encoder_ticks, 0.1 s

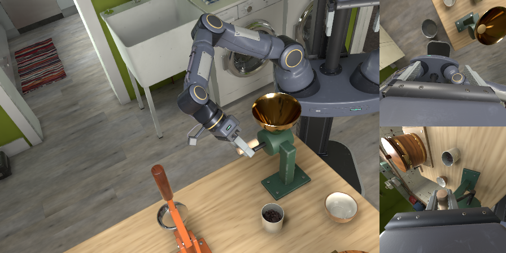R joints 63 39 61 71 -9 73 -145, 538 -354 1115, 30 64 -70, -64 -41 -65, 22. L joints -62 28 -6 55 -9 114 54, 303 -60 1346, 0 0 -100, 0 -100 0, 110. Torso joints 564. Camera 1139 -338 1874, -67 -19 -72, -10 98 -17
2760,2493,2747,2860,1942,2877,397,22,1338,2365,1976,2673,1949,3345,2662,110,564

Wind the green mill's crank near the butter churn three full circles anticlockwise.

2829,2459,2768,2882,1967,2909,369,20,1339,2366,1976,2671,1948,3345,2661,110,564
